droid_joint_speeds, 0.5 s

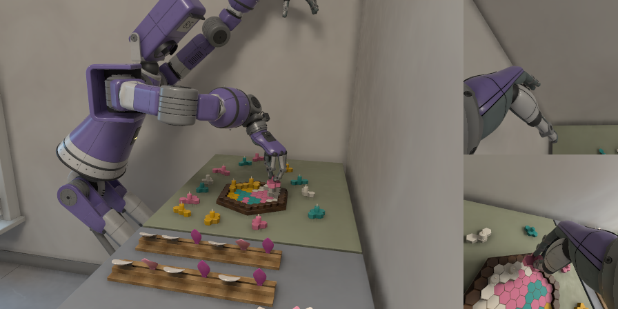R joints 121 49 -98 111 51 -93 108, 550 -235 895, 2 0 -100, 71 -70 1, 7, tips 15 36 124, 24 57 126, 6 59 125, -10 41 59. L joints 157 7 -40 29 43 -98 30, 634 136 1399, 22 -21 -95, -96 -22 -17, 96, tips 15 12 123, 21 -106 124, 4 -106 125, -13 -107 122. Torso joints 370. Base. Camera 507 -1272 1251, -8 96 -27, 100 9 1

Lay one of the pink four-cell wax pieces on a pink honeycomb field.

[0.05, -0.35, -0.14, -0.02, 0.26, -0.32, 0.74, 1.00, 0.000, 0.000, 0.000, 0.000, 0.000, 0.000, 0.000, 0.000, 0.000, 0.000, 0.000, 0.000, -0.01, 0.01, 0.00, 0.02, 0.00, 0.00, 0.01, 0.00, 0.000, 0.000, 0.000, 0.000, 0.000, 0.000, 0.000, 0.000, 0.000, 0.000, 0.000, 0.000, 0.001, 0.000, 0.000, 0.000]
